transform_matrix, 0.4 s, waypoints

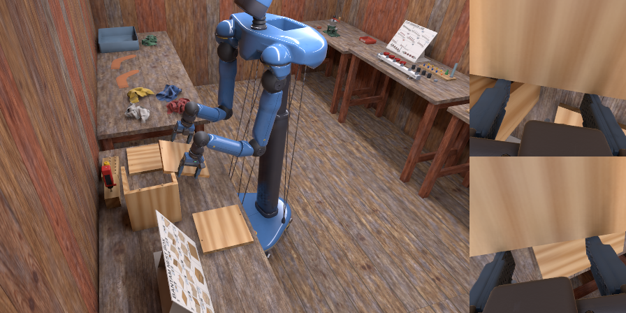R 433 -130 200, 29 -18 -94, 92 -22 33, 80. L 508 137 181, 31 -13 -94, -92 22 -34, 79. Base. Camera 1000 1414 1300, -41 -69 -60, -86 50 2
right matrix: 0.269 0.917 0.294 0.433 0.957 -0.221 -0.185 -0.130 -0.105 0.331 -0.938 0.200; gripper: 0.080
left matrix: -0.252 -0.915 0.315 0.508 -0.966 0.220 -0.135 0.137 0.054 -0.338 -0.940 0.181; gripper: 0.079
base: 0.000 0.000 0.000

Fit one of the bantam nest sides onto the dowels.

right matrix: 0.269 0.907 0.324 0.441 0.959 -0.222 -0.174 -0.126 -0.086 0.358 -0.930 0.212
left matrix: -0.271 -0.905 0.328 0.513 -0.959 0.225 -0.172 0.127 0.082 -0.361 -0.929 0.192; gripper: 0.080
